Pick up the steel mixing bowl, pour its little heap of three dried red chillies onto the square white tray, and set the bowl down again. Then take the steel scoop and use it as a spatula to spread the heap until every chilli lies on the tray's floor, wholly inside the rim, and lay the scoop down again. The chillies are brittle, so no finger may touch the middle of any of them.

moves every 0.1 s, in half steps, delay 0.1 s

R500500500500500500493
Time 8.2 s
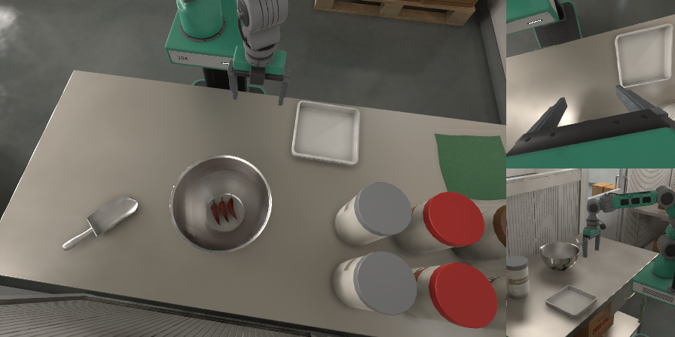C568 R507659367500600500599500486110e467573449

R501502487498496501500
R502506467499488503482
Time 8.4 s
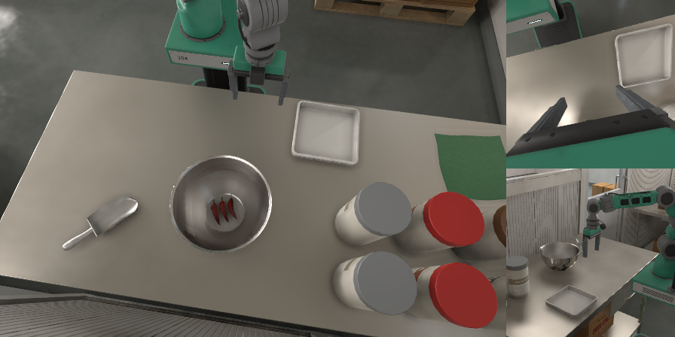C568 R507659366500600500599500487110e467573448

R505512443496476505500
R507516425496466508476
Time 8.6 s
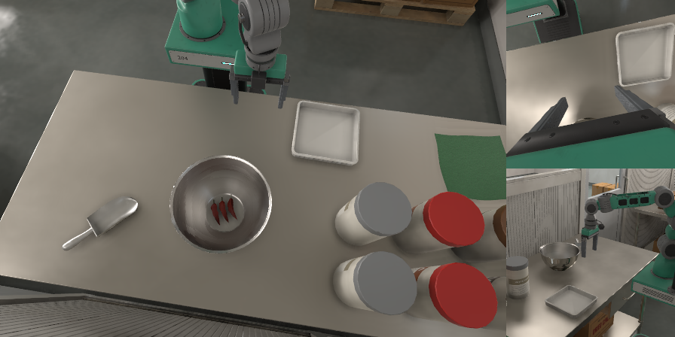C568 R507660361498600499600502494097e469574444

R507516418495458511500
R507516418493454512484
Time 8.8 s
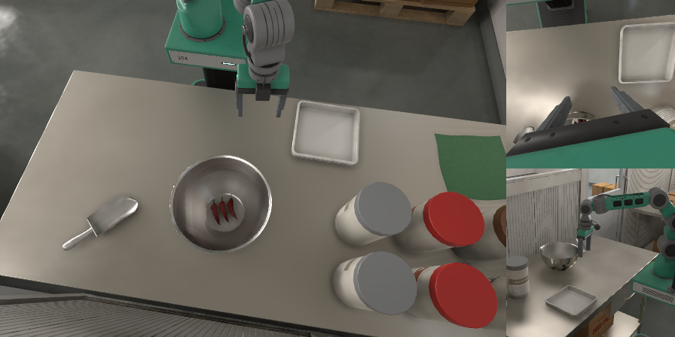C568 R508661352495600498600505508082e473577437

R506516421495450513500
R506516421493450515492
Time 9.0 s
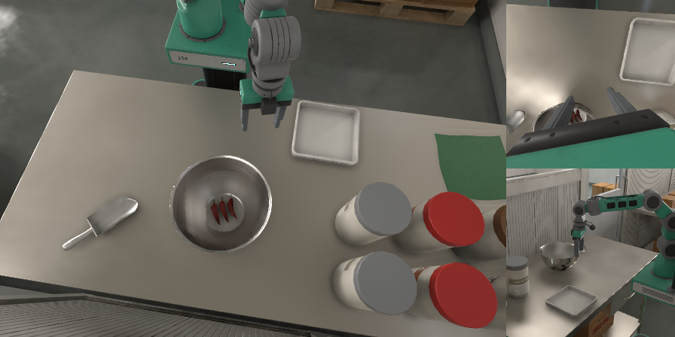C568 R509663344492600495596509525072e477580431

R506516416496452515500
R506516413496454515500
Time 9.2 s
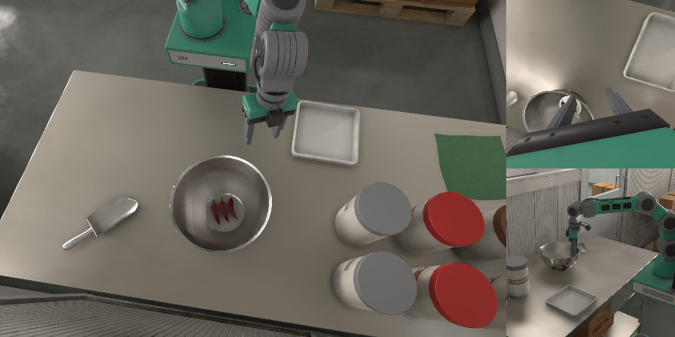C568 R509664336488599492590514541065e482583424

R507514422496462512500
R506514435497472509500
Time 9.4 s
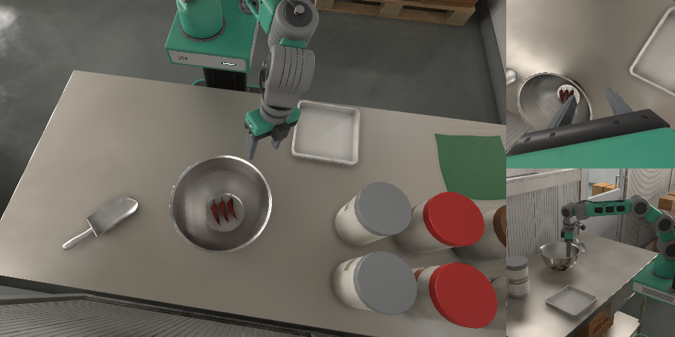C568 R510666328485598490583518553065e486588418

R502508457497484507500
R500504478
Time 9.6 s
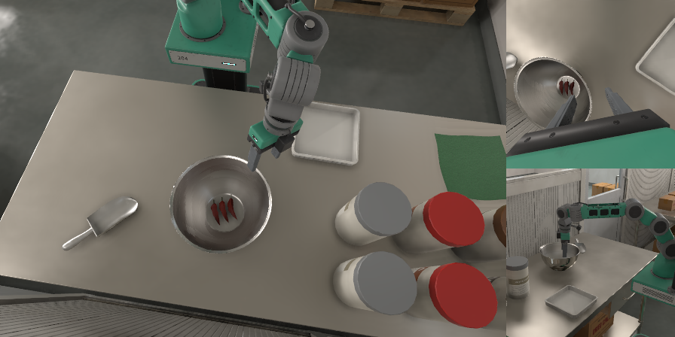C568 R510667323484598488579520558065e489592413

R501500494498498501500
hold
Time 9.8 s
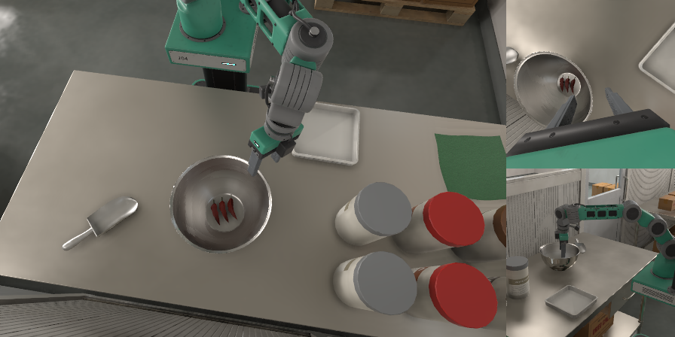C568 R511667322484598488578520559065e489593413

hold
hold
